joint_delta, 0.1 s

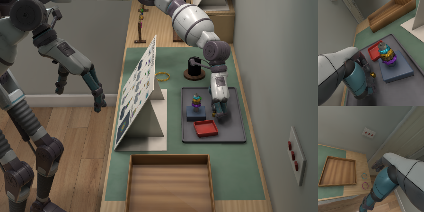R joints 104 58 -46 108 -113 97 -141, 729 -329 420, 0 0 -100, 100 0 0, 119, tips 21 -14 152, 30 130 154, 6 130 155. L joints 106 50 -99 75 110 -40 -36, 854 308 12, 0 0 -100, -66 75 0, 8, tips 24 -38 133, 26 -79 135, 9 -54 92. Torso joints 449. Base. Camera 1518 -1173 1150, -44 70 -56, 85 52 -2

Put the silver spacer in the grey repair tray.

Rt500500500 L502501500502499498502503t500504500i500497500m500500500 B500500500
